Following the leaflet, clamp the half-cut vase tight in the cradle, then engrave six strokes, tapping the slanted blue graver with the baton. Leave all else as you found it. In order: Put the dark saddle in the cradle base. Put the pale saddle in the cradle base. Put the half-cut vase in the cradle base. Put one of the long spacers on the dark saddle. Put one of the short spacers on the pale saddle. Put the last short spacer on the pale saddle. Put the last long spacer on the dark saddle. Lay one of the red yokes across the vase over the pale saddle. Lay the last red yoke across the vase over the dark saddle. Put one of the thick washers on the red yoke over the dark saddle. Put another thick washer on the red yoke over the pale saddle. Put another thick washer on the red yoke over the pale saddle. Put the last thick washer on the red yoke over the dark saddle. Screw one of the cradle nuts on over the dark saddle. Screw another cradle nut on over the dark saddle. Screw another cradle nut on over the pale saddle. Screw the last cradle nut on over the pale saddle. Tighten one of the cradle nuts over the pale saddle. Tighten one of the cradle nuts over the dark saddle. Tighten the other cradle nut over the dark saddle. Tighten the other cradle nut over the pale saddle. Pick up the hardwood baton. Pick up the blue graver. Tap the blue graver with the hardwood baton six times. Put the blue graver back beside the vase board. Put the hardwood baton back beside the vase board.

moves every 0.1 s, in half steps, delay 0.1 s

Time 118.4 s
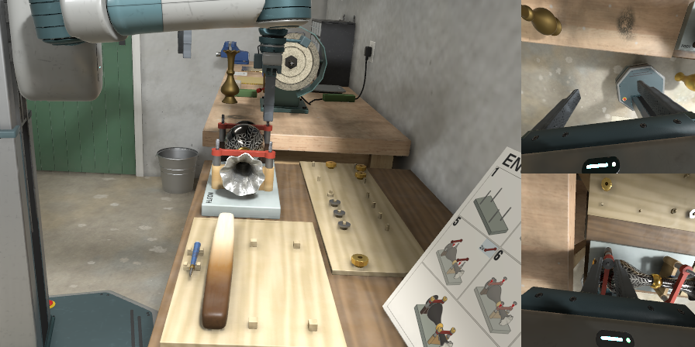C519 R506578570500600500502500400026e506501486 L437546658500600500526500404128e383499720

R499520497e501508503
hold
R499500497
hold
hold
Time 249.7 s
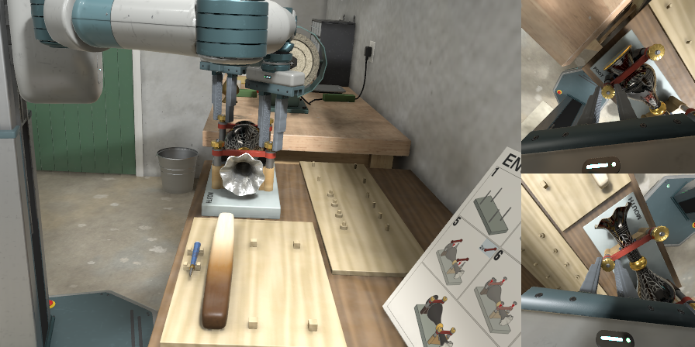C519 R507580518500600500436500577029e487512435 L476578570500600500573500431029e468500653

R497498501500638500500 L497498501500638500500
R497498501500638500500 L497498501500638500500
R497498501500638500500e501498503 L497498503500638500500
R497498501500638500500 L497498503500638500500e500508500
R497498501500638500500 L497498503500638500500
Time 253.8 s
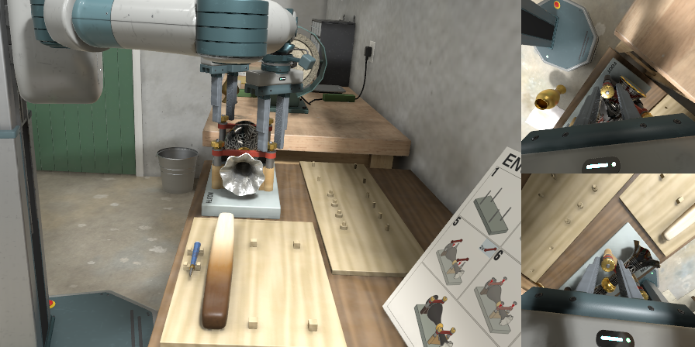C519 R507581518500600500437500423037e487511435 L476578570500600501553500585037e468508654

R497498501498362499500 L497498501501362498500
R497498501500362500500e503500505 L497500501498362499500
R497498501500362500500 L497498501498362499500
R497498501500362500500 L497498501500362500500e499492502
R497498501500362500500 L496498499500362500500
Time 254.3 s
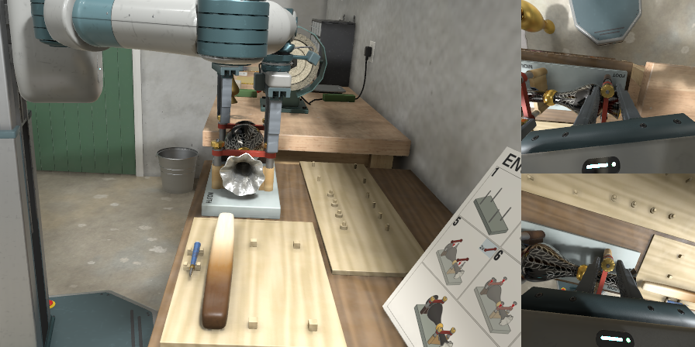C519 R507581518500600500534500406037e487511436 L476578570500600500455500589037e468507654

R497498501500362500500 L498498499501362498500
R497498501500362500500e500500500 L497500501501362498500e500498500
R497498501500362500500 L497498501500362500500
R497496501500362500500 L497498503500362500500e499492502
R497496501500362500500 L497498501500362500500
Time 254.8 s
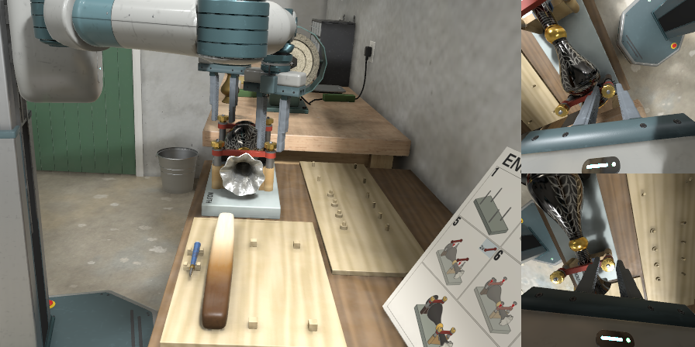C519 R507581518500600500600500491037e487511436 L476578570500600500400500496037e468506654

R497498501500362500500 L497498501500362500500
R497500501500362500500 L498500499500362500500e499490496
R497498501500362500500e501502503 L497498501500362500500
R497496501500362500500 L497498501500362500500
R497494501500362500500 L497496501500362500500
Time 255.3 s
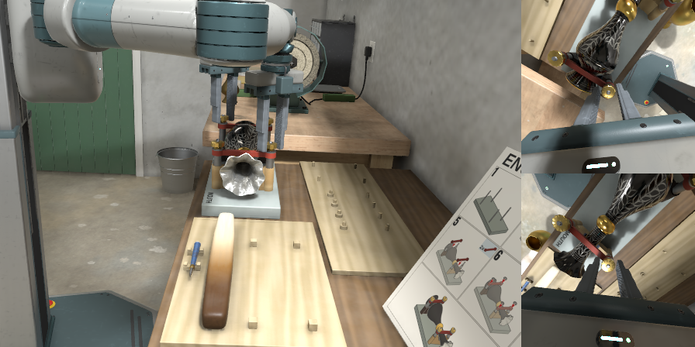C519 R507581518500600500567500575037e487512435 L477578570500600500443500418037e468503654

R497498501500362500500e503498505 L497498501500362500500
R497498501500362500500 L497498501501362498500
R497498501500362500500 L497498501501362498500
R497498501500362500500 L497498501501362498500
R497498501501362498500e501502503 L497498501498362499500
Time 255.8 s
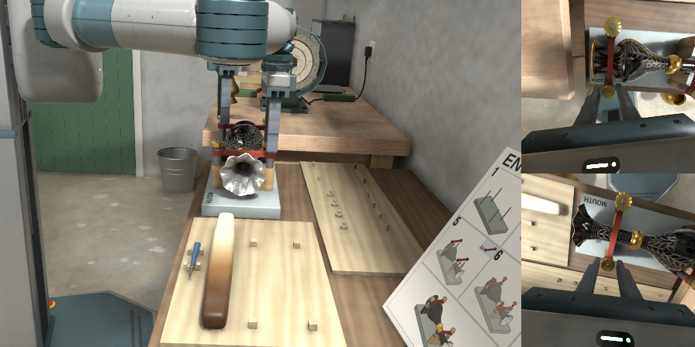C519 R507581518499600500460500592037e487512435 L476578570500600501551501414037e468501653

R497498501501362498500 L497498501498362499500
R497498501499382497500 L497500503498382499500
R497498501498426499500 L497500501500426500500
R497498501500466500500 L497498501500466500500
hold
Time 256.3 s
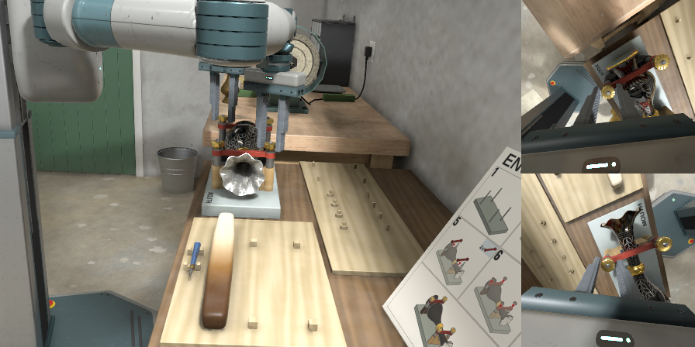C519 R507581518500600500409500542037e487512435 L476578570500600500595500470037e468499653

R498498499500498500463 L497498501500498500463
hold
hold
hold
R497498501500522500500 L497498501500522500500
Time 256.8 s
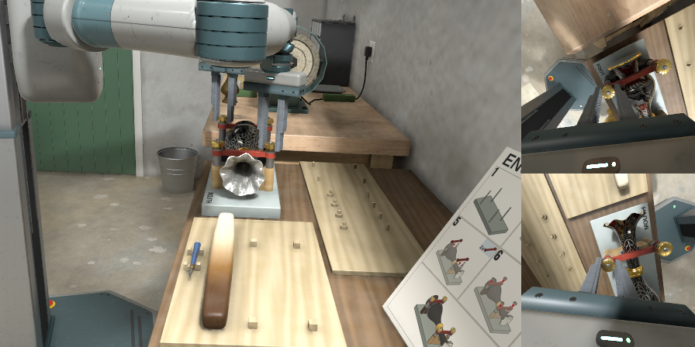C519 R507581518500600500409500541029e487512435 L476578570500600500596500471029e468499653

R497498501500564500500e503494503 L497498501500564500500e501506498
R497498501500606500500 L497498501500606500500
R497498501500628500500 L497498501500628500500
R497498501500636500500 L497498501500636500500e501512504
R497498501500638500500 L497498501500638500500
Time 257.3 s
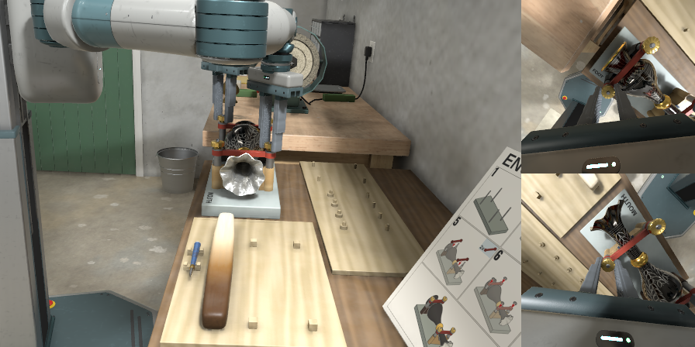C519 R507581518500600500448500585029e487512435 L476578570500600501562500421029e468501653

R497498501500638500500e503498505 L497498501500638500500
R497498501500638500500 L497498503499638502500
R497498501500638500500 L497498503499638502500
R497498501500638500500e501500503 L497498503499638502500
R498498499500638500500 L497498503500638500500e500508500
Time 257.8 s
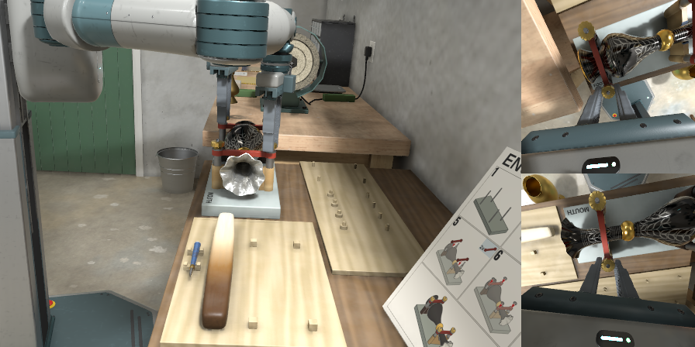C519 R507581518500600500547500588029e487512435 L476578570500600500464500407029e468504654

R498498499500638500500 L497498503500638500500
R498498499500640500500 L497498503500638500500
R498498499500640500500e501500503 L496498505500638500500
R498498499500638500500 L496498505500638500500
R498498499500638500500 L498498506500638500500
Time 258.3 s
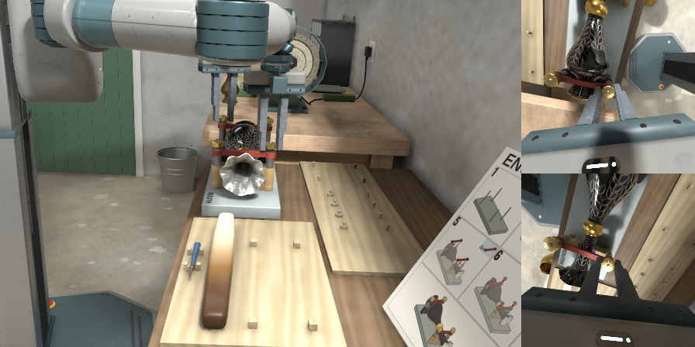C519 R507581518500600500600500505029e487511436 L476578569500600500402500483029e468505654

R498498499500638500500e500500500 L498498506500638500500e499508502
R498498499500638500500 L498498506502638501500
R496498499500638500500 L499498504502638501500
R496498501500638500500e501498503 L499498504502638501500
R496498501500640500500 L499498504500638500500
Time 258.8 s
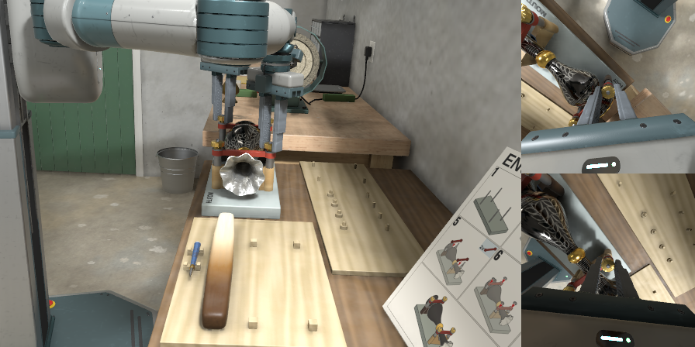C519 R507581518500600500556500417029e487511436 L476578569500600500435500576029e468507654

R496498501502638501500 L501498504500638500500e499504502
R496498501502638501500 L501498504500638500500
R496498501502638501500 L501498504500638500500
R496498501500638500500e501496503 L501498503501638498500
R496498501500638500500 L499498502500638500500
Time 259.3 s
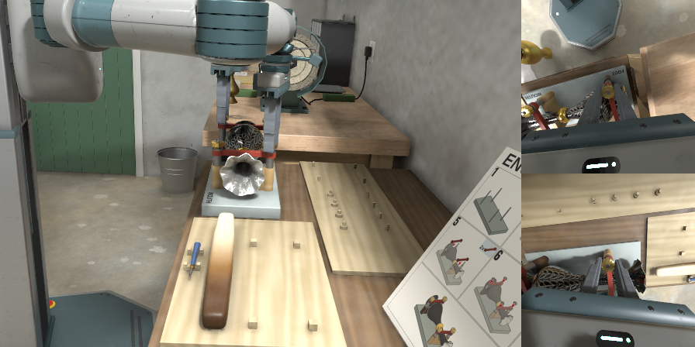C519 R507581518500600500457500410029e487511435 L476578570499600500532500595029e468508654

R497498501500638500500 L499500502500638500500e501502498
R497498501500638500500 L499500502500638500500
R497498501500618500500 L499500502500618500500
R497498501500576500500 L499498502500574500500
hold
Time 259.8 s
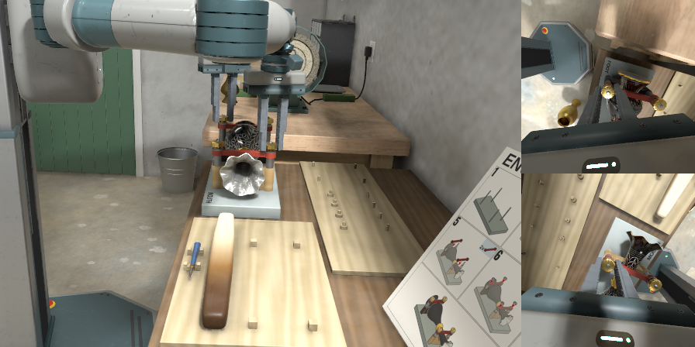C519 R507581518500600500401500488029e487511436 L476578570500600501597500524029e468509654

hold
L497498501500502500500
hold
hold
R497498501500500500510 L497498501500500500510
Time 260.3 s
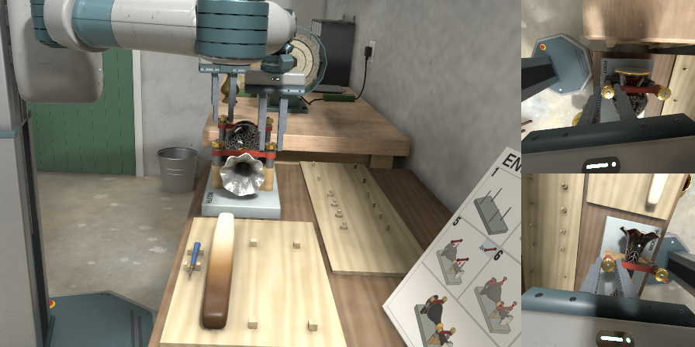C519 R507581518500600500400500493029e487511436 L476578570500600501598500520031e468509654

R497498501500500500508 L497498501500500500508
hold
hold
R497498501500490500500 L497500501498490499500
R497498501500450500500 L497500501498450499500
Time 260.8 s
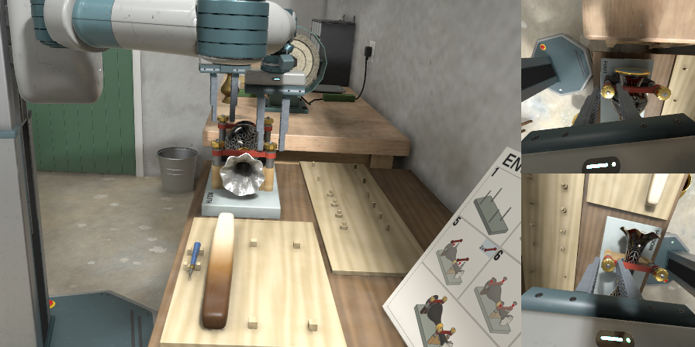C519 R507581518500600500401500489037e487511436 L476578570500600500597500523037e468509654

R497498501500406500500e501496503 L497498501500406500500
R497498501500376500500 L497498501500376500500
R497496501500366500500 L497498501500366500500
R497496501500362500500 L497498501501362498500e500494500
R497496501500362500500 L497498501501362498500
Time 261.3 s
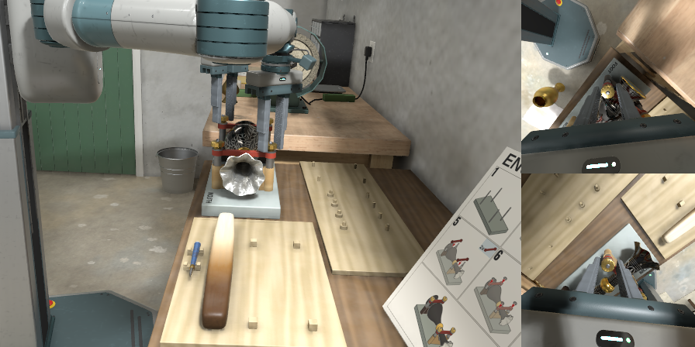C519 R507581518500600500440500420037e487511435 L476578570500600500550500587037e468509654

R497498501500362500500e503500505 L497498501501362498500
R497498501500362500500 L498498499500362500500
R497498501501362498500 L497498501500362500500
R497498501501362498500e500500500 L497498501500362500500e499494502
R497498501500362500500 L497498501501362498500
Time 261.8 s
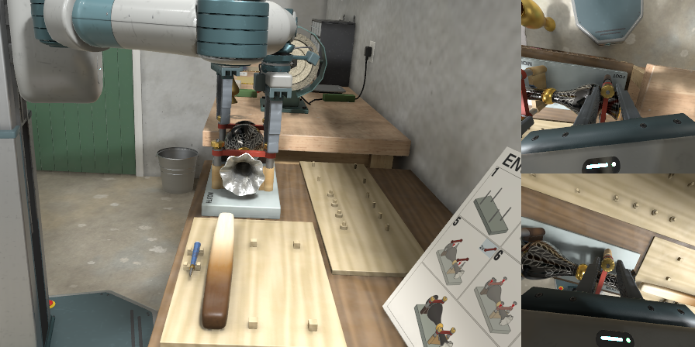C519 R507581518500600500538500407037e487512435 L476578570500600500451499587037e468507654

R497498501500362500500 L497498501501362498500
R497498501500362500500 L497498501501362498500
R497498501500362500500e501500503 L497498501500362500500e499494502
R497498501500362500500 L497498501500362500500
R497496501500362500500 L497498501500362500500
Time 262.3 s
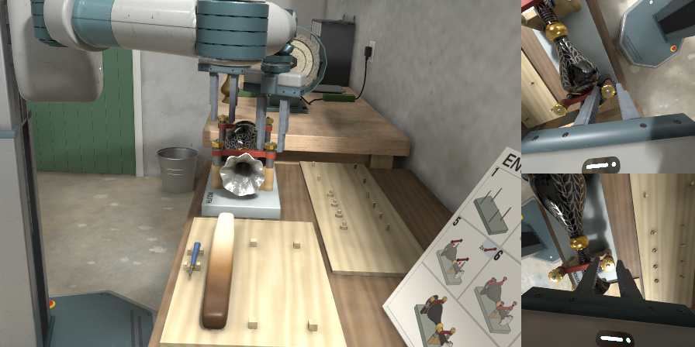C519 R507581518500600500599500485037e487511435 L476578570500600500400500503037e468506654

R497498501500362500500e503500505 L497500501500362500500
R497498501500362500500 L497498501501362498500
R497498501500362500500 L497498501501362498500e499488502
R497498501500362500500 L497498501501362498500
R497498501500362500500 L497498501498362499500
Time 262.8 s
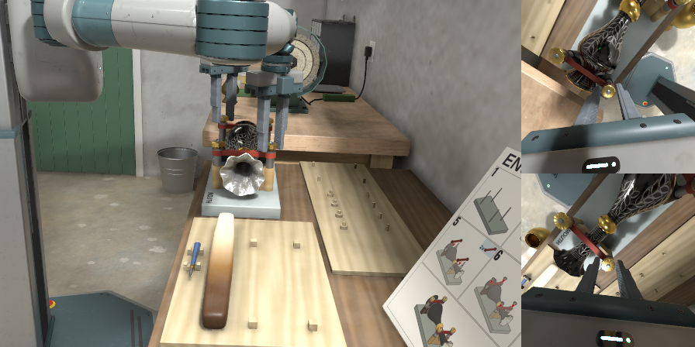C519 R507581518500600500564500577037e487512435 L476578570500600501446501416037e468503654

R497498501501362498500e501500503 L497500501498362499500e498502506
R497498501501362498500 L497498501500362500500e499490497
R497496501500362500500 L497498501500362500500
R497496501498362499500e503498503 L498498499500362500500
R497496501498362499500 L497498501500362500500
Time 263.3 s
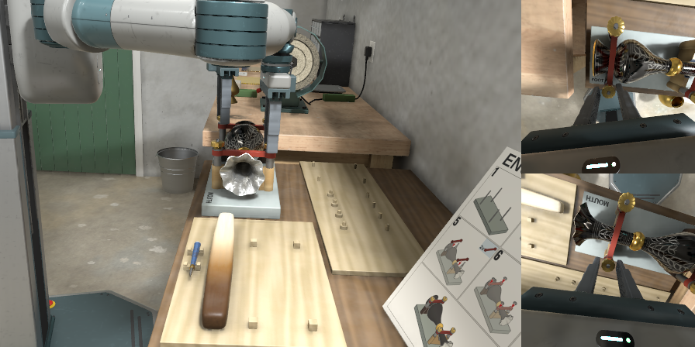C519 R507581518500600500466500594037e487512435 L476578570500600501545500411037e468501653

R497498501500362500500 L497498501500362500500
R497500501500372500500 L497498503501372498500
R497498501500412500500 L497498501501412498500
R497498501501454498500
L497498501498486499500
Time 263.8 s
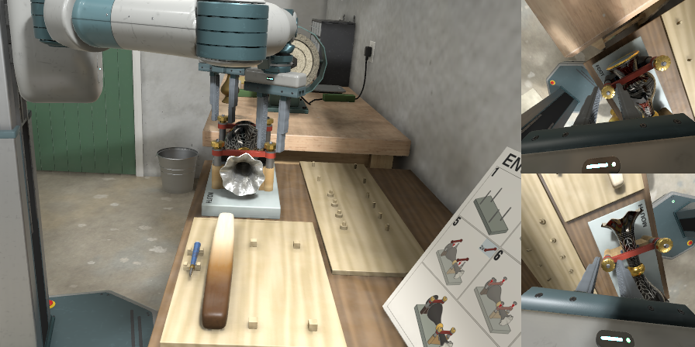C519 R507581518500600500409500541037e487512435 L476578570500600501595500470037e468500653

R497498501500498500463 L497498501498496499463
hold
hold
hold
R497498501500510500500 L497500501500510500500
R497498501500548500500e503494503 L497500501500548500500e501504498
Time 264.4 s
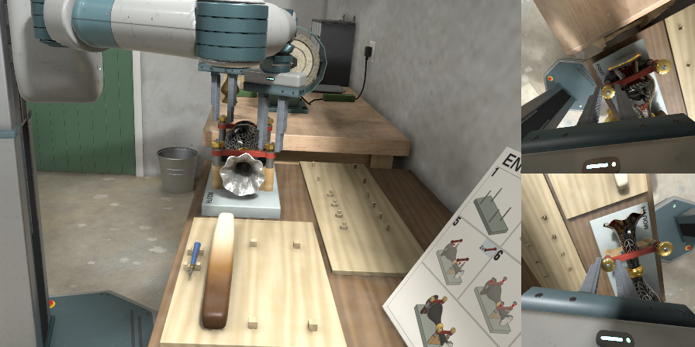C519 R507581518500600500409500541029e487512435 L476578570500600500596500471029e468500653

R497498501500590500500 L497500501500590500500
R497498501500618500500 L497500501500618500500
R497498501500628500500 L497500501500628500500
R497498501500630500500e501498503 L497500501500632500500
R497498501500632500500 L497500501500632500500
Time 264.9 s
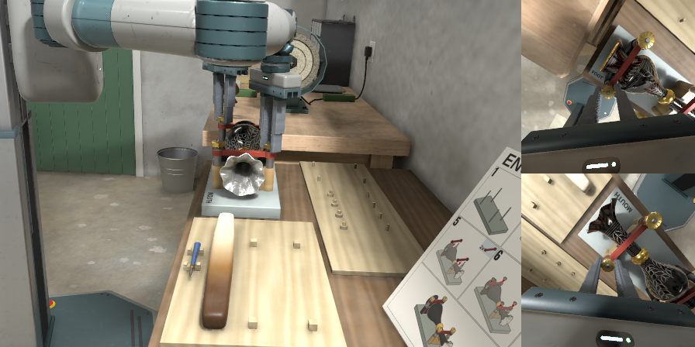C519 R507581518500600500467500594029e487512435 L477578570500600500545500410029e468502654

R497498501500632500500 L495500503500632500500
R497498501500632500500 L495500503500632500500
R497498501500632500500e501500503 L495500503500632500500
R497498501500632500500 L497500503502632501500
R498498499500632500500 L497500503502632501500e501504498
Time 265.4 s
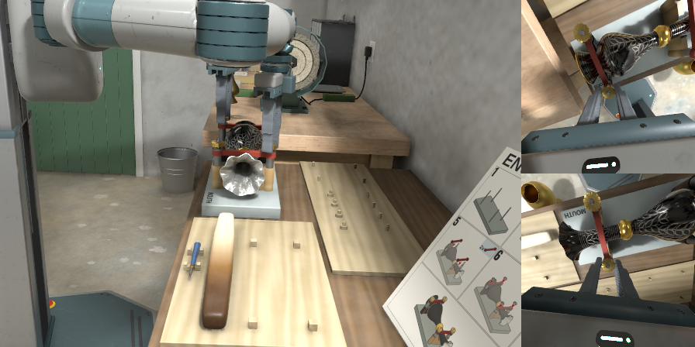C519 R507581518500600500552500585029e487512435 L477578569501600500459500409029e468504654

R498498499500632500500e501500503 L497500503502632501500
R498498499500632500500 L496500505502632501500
R498498499500632500500 L496498505502632501500
R498498499500632500500e500498500 L496498505502632501500
R498498499500632500500 L498498506502632501500
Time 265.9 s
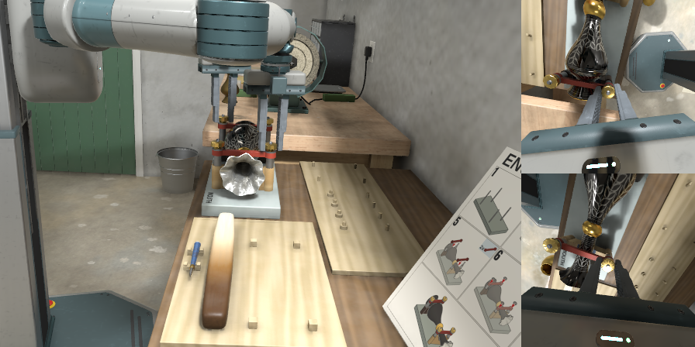C519 R507581518500600500600500504029e487512436 L476578569500600500401500484029e468505654

R498498499500632500500 L498498506502632501500
R498498499500632500500 L498498506502632501500
R496498499500632500500e500498500 L498498506502632501500e501508498
R496498501500632500500 L499498504500632500500
R496498501500632500500 L501498504500632500500
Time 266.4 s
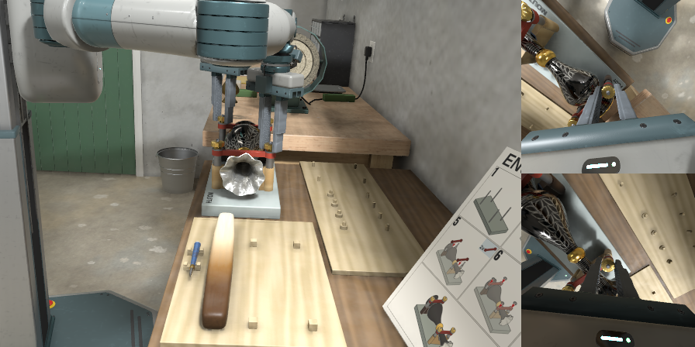C519 R507581518500600500558500419029e487511436 L476578569500600500433500574029e468507654

R496498501500632500500 L501498504500632500500e499500502
R496498501502634501500 L501498504500632500500
R497498501500634500500 L499498504501632498500
R497498501500634500500e501496503 L497500503500632500500
R498498499500634500500 L497500503500634500500
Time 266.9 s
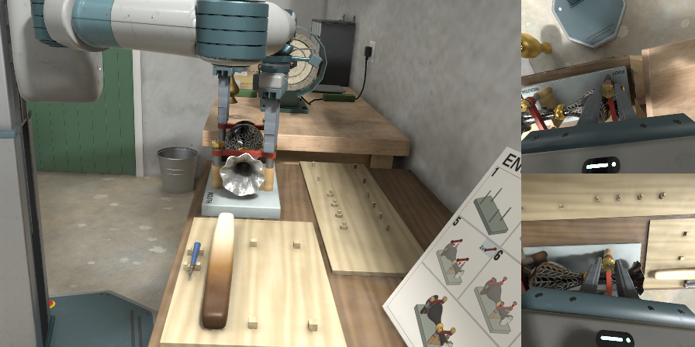C519 R507581518500600500465500406030e487512435 L476578570500600500523500597029e468508654

R498496499500634500500 L497498503500634500500
R498496499500624500500 L497498503500624500500
R497498501500586500500 L499498504500586500500
L499498504500544500500
hold
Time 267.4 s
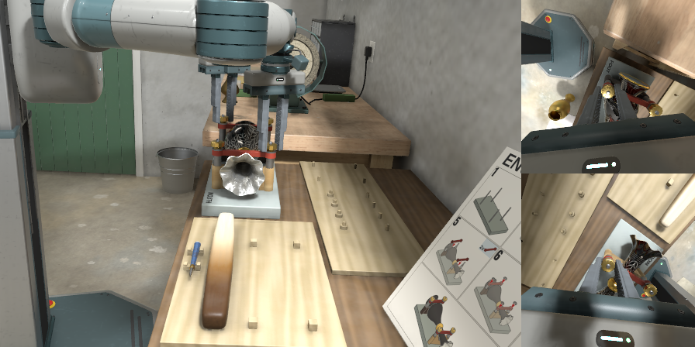C519 R507581518500600500407500464029e487512435 L476578570500600500588500548029e468510654

R497498501
hold
hold
R497498501500520500500 L499498502501518498500
R497498501500548500500e501494503 L499498502501546498500
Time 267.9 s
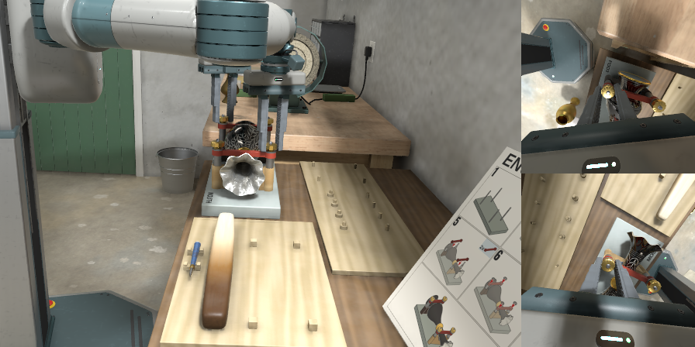C519 R507581518500600500404500472029e487512435 L476578570500600500592500540029e468510654

R497498501500554500500 L499498502500554500500
R497498501500538500500 L499498502500538500500
hold
hold
hold
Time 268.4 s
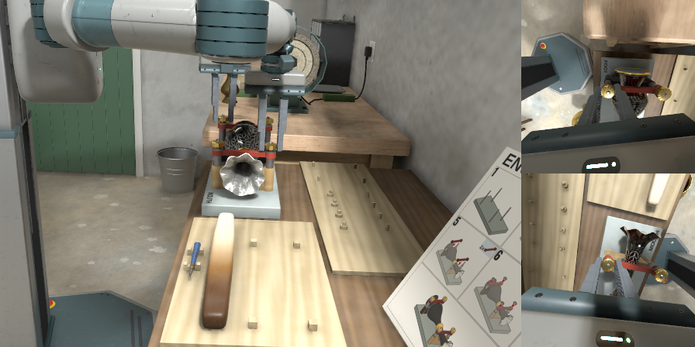C519 R507581518500600500400500492029e487511435 L476578570500600500598500520029e468510654

R497498501500502500511 L499498502501500498511
hold
hold
hold
hold
R497486501 L496488501
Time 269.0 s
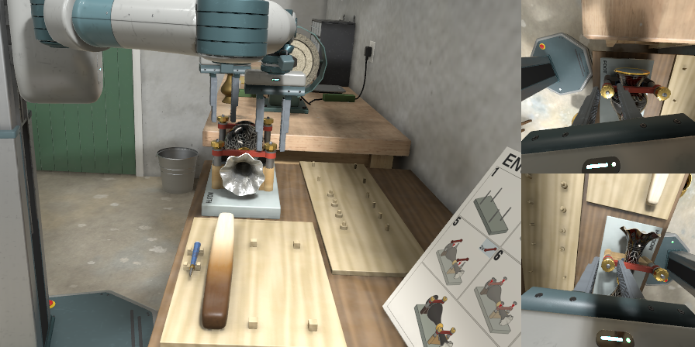C519 R507581518500600500400500493040e487511435 L476578570500600500598500520040e468510654

R497468501 L496474501
R499448502 L498456506500498500500e497468503
R503434505500498500500 L503444511500494500500e494458506
R513438511500490500500 L510442522500484500500
R531452521500476500500 L516450535500474500500
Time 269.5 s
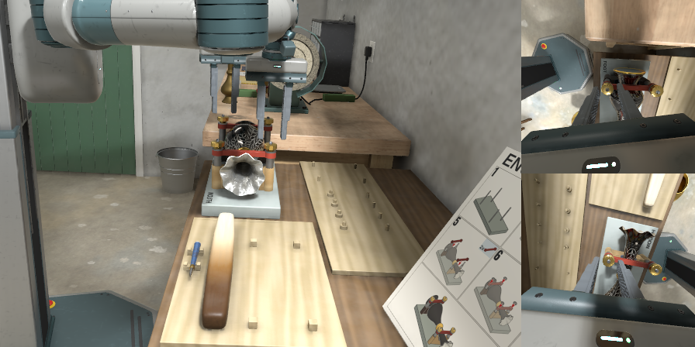C519 R508572518500600500400500491040e487507436 L477570571500600500597499523040e467503655

R547468530500464500500 L522456547500464500500
R558478536500458500500 L527462553500460500500
R560482536498458499500 L527464553500460500500
R558482536498460499500 L526466550500462500500
R549484531499464497500 L520470542500468500500
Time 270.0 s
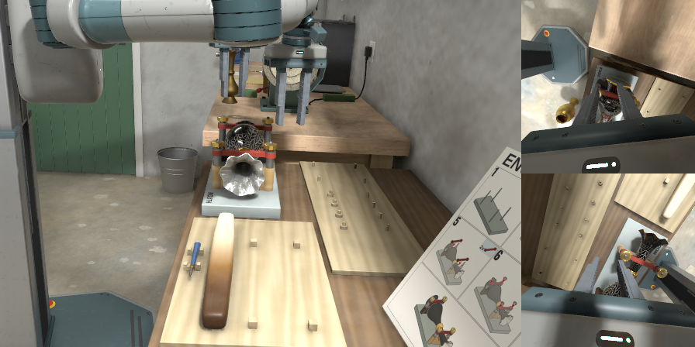C519 R520566525499600500407499463040e493505445 L483562582500600500587500549040e463498664

R538486525501472498512 L514476534500476500500
R522490516501456498500 L508482521500484500500
R510494508501424498500e506496513 L503490511
R503498503501392498500
R500498500501378498500
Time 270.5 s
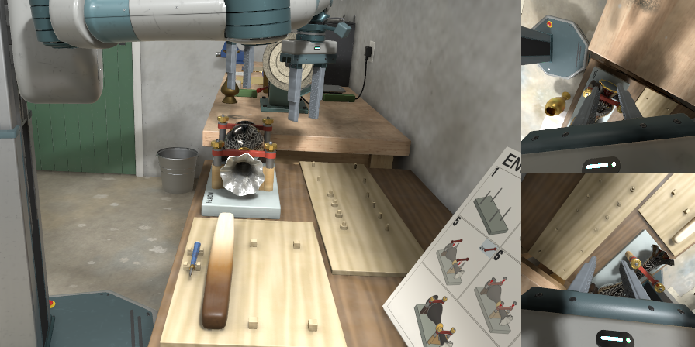C519 R526565528500600500432500426052e495504449 L485558586500600500580500560040e461496667

R497498501500372500500
R497498501500372500500
R497498501500372500500
R497498501500372500500e501502503
R496498501500372500500 L497498501
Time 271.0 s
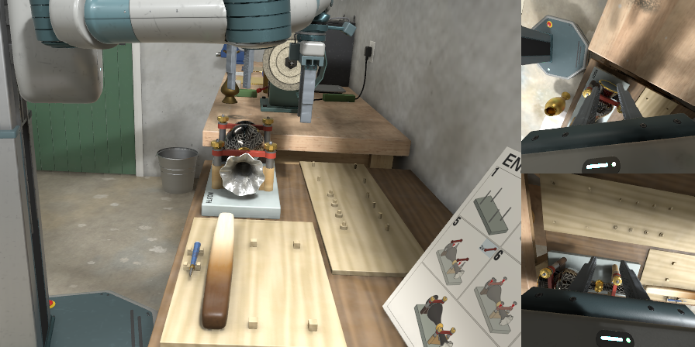C519 R526565528500600500521500402052e495506449 L485559586500600500580500559040e461497667

R497496501501372498500
R497498501501372498500
R497498501500372500500
R497498501500370500500
R497496501500370500500e504504508
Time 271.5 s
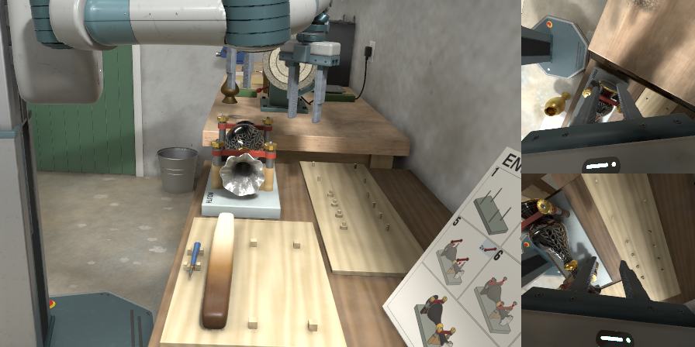C519 R526565528500600500592500462052e495507449 L485558586500600500580500559040e460497667

R497498501500372500500
R496498501500372500500
R497498501500398500500
R497498501500440500500
hold
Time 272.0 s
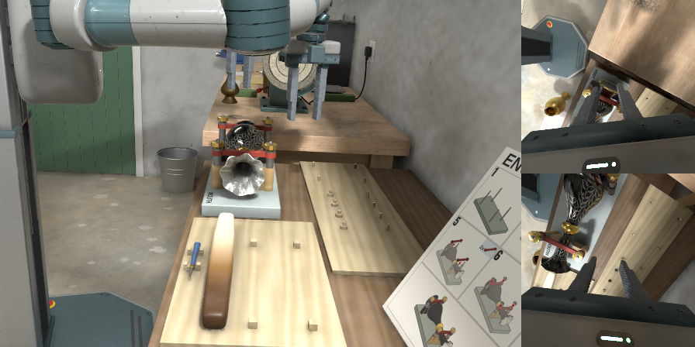C519 R526565528500600500591500541052e495508449 L485558586500600500580500559040e460497667

hold
hold
hold
B499497496
B495489484
B490479468
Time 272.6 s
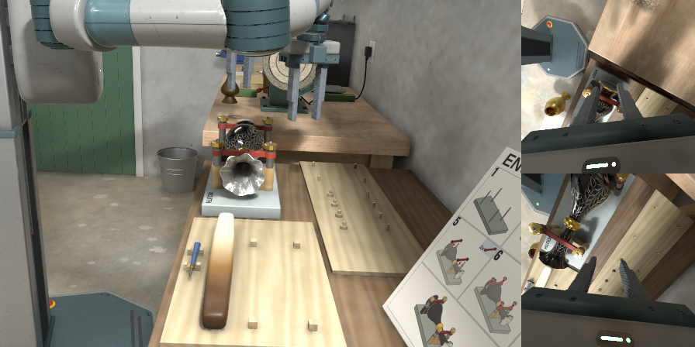C519 R525565526499600500591501542052e493508445 L486559585500600500581500559040e462497663

R497498491501500498500 B485470453
B481463442
R496498492 B479458434
B478456431
B478456432
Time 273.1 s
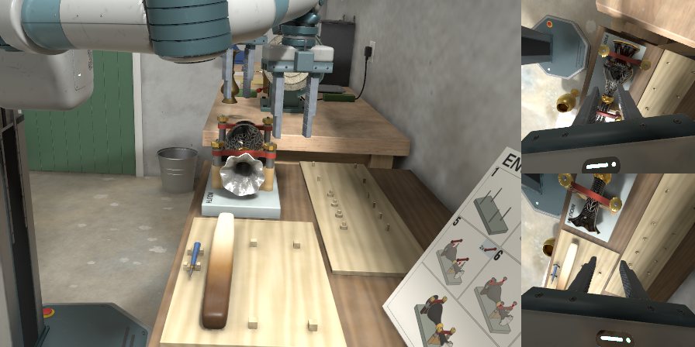C519 R509565467500600500598500520052e461508398 L484558533500600500592500539040e479497618

B479460437
B482466445
B487474458
B492484474
B497494489
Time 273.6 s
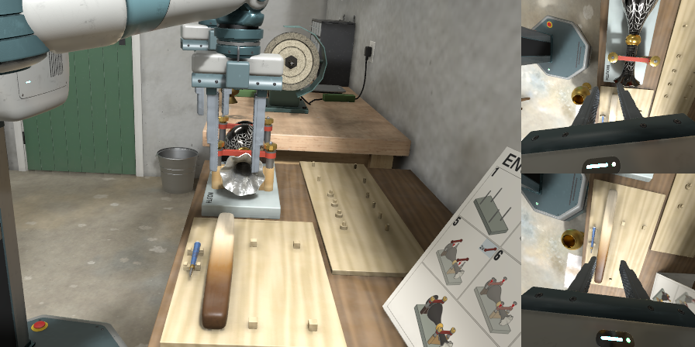C519 R488565426500600500600499503052e428508367 L474558496500600501598500522040e484497580

hold
hold
hold
hold
hold
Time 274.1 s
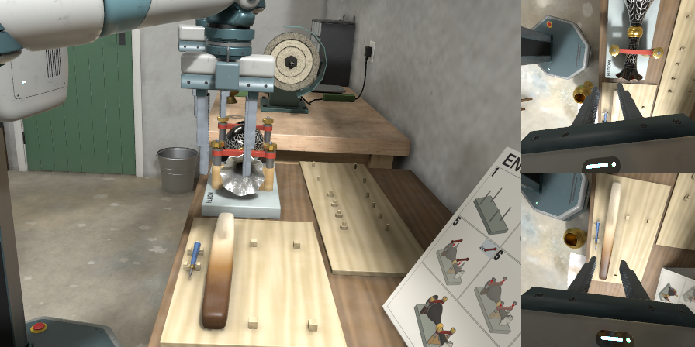C519 R487565425500600500600500502052e427508366 L474558495500600500598500521040e485497578

hold
hold
hold
hold
hold
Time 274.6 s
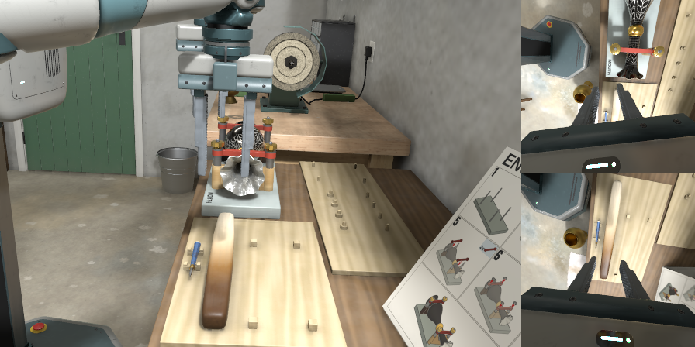C519 R487565425500600500600500502052e427508366 L474558495500600500598500521040e485497579

R497500501
R497514503
R497530503
R497552503
R497568501
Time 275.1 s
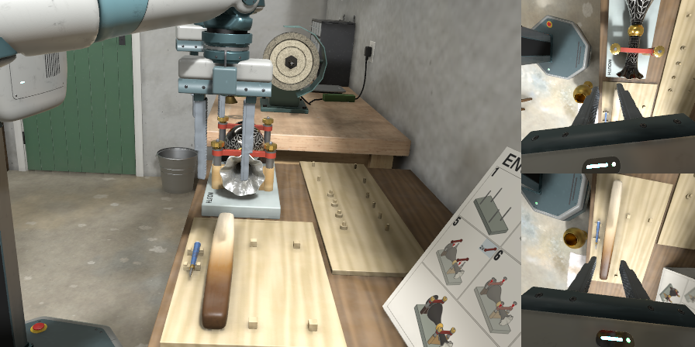C519 R487568425500600500600500502052e427511366 L474558495500600500598500521040e485497579

R497572501
R497564501
R497548503
R497532503
R497516503
